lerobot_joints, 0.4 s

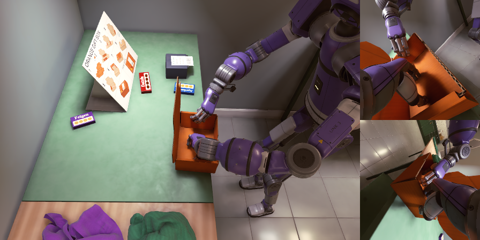R joints 40 29 -42 106 31 -51 -43, 500 -53 852, 56 -12 -82, 22 98 1, 13, tips 9 45 118, 21 74 126, 4 72 125, -13 69 122. L joints 74 34 -71 67 101 -55 -89, 535 117 817, 23 -5 -97, 16 99 -1, 56, tips 14 -14 124, 20 -88 125, 4 -84 125, -12 -85 122. Torso joints 478. Base. Camera 729 719 1773, -12 -63 -77, -99 12 6
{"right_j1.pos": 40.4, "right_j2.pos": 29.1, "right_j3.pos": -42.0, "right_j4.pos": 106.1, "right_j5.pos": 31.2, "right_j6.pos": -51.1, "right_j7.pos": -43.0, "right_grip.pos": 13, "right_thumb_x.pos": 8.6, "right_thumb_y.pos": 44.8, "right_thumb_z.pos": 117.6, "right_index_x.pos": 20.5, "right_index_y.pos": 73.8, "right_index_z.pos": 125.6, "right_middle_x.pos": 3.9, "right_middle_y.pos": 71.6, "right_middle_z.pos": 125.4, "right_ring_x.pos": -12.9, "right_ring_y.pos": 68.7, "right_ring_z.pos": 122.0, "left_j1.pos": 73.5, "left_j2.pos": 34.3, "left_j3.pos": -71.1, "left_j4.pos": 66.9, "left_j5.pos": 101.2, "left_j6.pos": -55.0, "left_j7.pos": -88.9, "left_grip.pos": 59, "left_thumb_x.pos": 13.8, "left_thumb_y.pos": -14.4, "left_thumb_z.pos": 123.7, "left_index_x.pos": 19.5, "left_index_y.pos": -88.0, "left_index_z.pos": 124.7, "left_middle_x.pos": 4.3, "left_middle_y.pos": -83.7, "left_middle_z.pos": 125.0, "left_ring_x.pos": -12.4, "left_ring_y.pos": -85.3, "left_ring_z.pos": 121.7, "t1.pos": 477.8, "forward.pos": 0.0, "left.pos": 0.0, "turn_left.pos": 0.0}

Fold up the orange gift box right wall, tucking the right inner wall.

{"right_j1.pos": 40.5, "right_j2.pos": 29.8, "right_j3.pos": -41.7, "right_j4.pos": 106.2, "right_j5.pos": 31.4, "right_j6.pos": -51.7, "right_j7.pos": -42.9, "right_grip.pos": 0, "right_thumb_x.pos": 17.9, "right_thumb_y.pos": 65.5, "right_thumb_z.pos": 107.8, "right_index_x.pos": 20.6, "right_index_y.pos": 46.3, "right_index_z.pos": 117.6, "right_middle_x.pos": 4.0, "right_middle_y.pos": 55.1, "right_middle_z.pos": 120.4, "right_ring_x.pos": -12.0, "right_ring_y.pos": 61.9, "right_ring_z.pos": 120.0, "left_j1.pos": 73.3, "left_j2.pos": 33.9, "left_j3.pos": -71.4, "left_j4.pos": 65.9, "left_j5.pos": 100.9, "left_j6.pos": -55.0, "left_j7.pos": -89.6, "left_grip.pos": 61, "left_thumb_x.pos": 15.2, "left_thumb_y.pos": -10.6, "left_thumb_z.pos": 124.2, "left_index_x.pos": 20.9, "left_index_y.pos": -83.4, "left_index_z.pos": 125.3, "left_middle_x.pos": 4.3, "left_middle_y.pos": -83.8, "left_middle_z.pos": 125.0, "left_ring_x.pos": -12.4, "left_ring_y.pos": -85.1, "left_ring_z.pos": 121.7, "t1.pos": 477.3, "forward.pos": -0.1, "left.pos": 0.0, "turn_left.pos": 0.0}
